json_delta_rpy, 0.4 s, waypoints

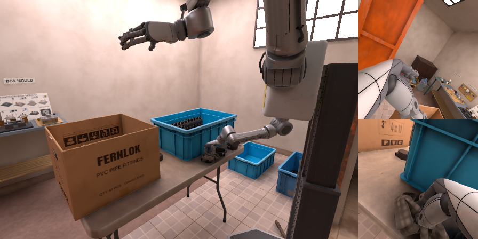R 450 -166 21, 4 25 -97, 99 -12 1, 0, tips 17 39 135, 26 53 135, 7 52 135, -11 47 60. L 533 380 708, 92 -14 -37, -19 -98 -8, 104, tips 9 10 133, 25 -112 135, 7 -113 135, -11 -113 131. Base. Camera 61 908 612, 48 -84 -26, -87 -50 -1

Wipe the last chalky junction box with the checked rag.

{"right": {"position": {"x": -15.6, "y": 9.9, "z": -7.2}, "rotation": {"roll": 0.4, "pitch": 0.7, "yaw": -0.2}, "thumb": {"thumb_x": 5.0, "thumb_y": 37.8, "thumb_z": -18.9}, "index": {"index_x": -6.7, "index_y": -18.4, "index_z": -9.1}, "middle": {"middle_x": -1.8, "middle_y": -17.3, "middle_z": -10.3}, "ring": {"ring_x": 0.0, "ring_y": 0.0, "ring_z": 0.1}}, "left": {"position": {"x": 5.8, "y": 0.0, "z": -2.4}, "rotation": {"roll": 0.1, "pitch": 0.2, "yaw": 0.0}}, "base": {"forward": 0.0, "left": -0.2, "turn_left": 0.0}}
